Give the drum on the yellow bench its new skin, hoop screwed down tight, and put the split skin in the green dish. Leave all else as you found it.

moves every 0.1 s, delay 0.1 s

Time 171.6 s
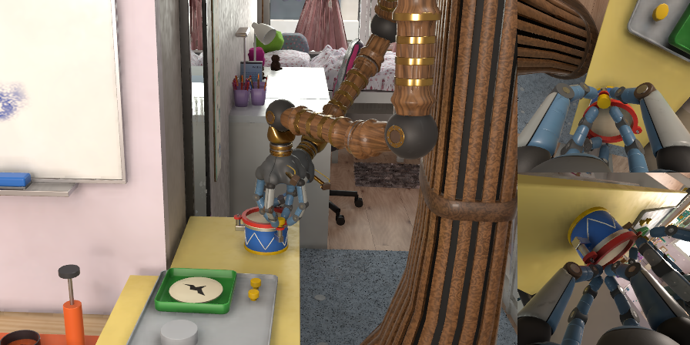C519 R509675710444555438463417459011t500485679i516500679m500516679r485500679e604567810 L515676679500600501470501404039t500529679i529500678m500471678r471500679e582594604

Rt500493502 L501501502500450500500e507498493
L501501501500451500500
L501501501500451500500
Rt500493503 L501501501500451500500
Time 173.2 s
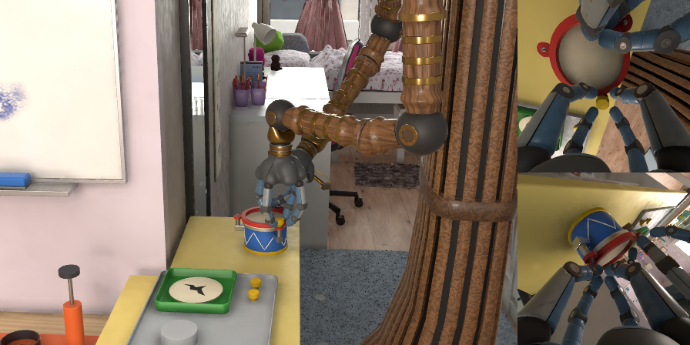C519 R509675710444555438463417459012t500484679i516500679m500516679r485500679e604567810 L515676679500600500540500592039t500529679i530500678m500471679r471500679e588594610

L501501501500451500500t500490500i490500500m500510500r510500500
L501501501500460500500t500496498i495500498m500506498r506500498
L501501501499480500500t500499500i499500500m500501500r501500500
Lt500498500m500499500r503500500
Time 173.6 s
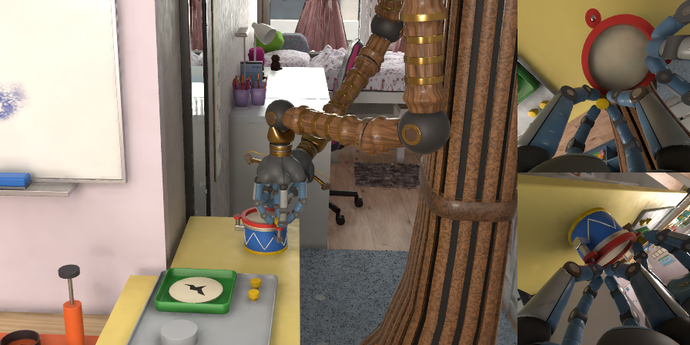C519 R509675710444555438463417459011t500485678i516500679m500516679r485500679e604567810 L515676679500600500486500599026t500522678i524500678m500477678r478500678e590594612

Lt500494498i492500497m500508497r507500497
Lt500488494i482500491m500518491r518500491
Lt500486492i478500488m500522488r520500488
L501500502500510500500m501521488
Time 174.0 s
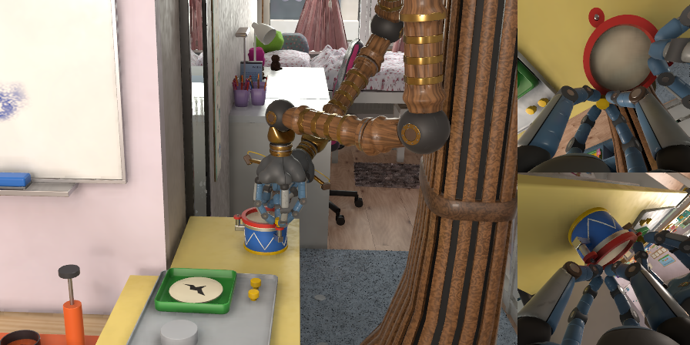C519 R509675710444555438463417459011t500485678i516500679m500516679r485500679e604567810 L515676679500600499486501599020t500519677i522501677m499479677r482501677e589594612

L501500502500529500500i480499489r517499490
L501500501501544500500t500490494i484500491m502516491r513499492
L501500502501548500500t500489494i481500490m502519490r516499491e502499487
L500501502500548500500t500487492i478500487m502522487r519499488
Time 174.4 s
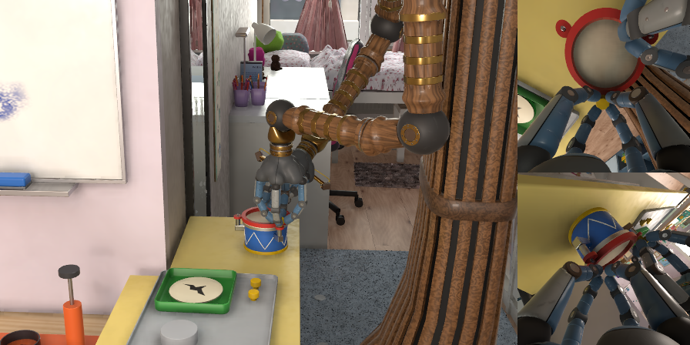C519 R509675710444555438463417459011t500485678i516500679m500516679r485500679e604567810 L515676679500600500541500591020t500519677i521500677m499479677r482501677e588594610

Rt500494504 L500501502500548500500t500486492i477500487m502523487r520499488
L501501502500548500500
L501500502500547500500m502523486
Rt500493503 L501500503500547500500
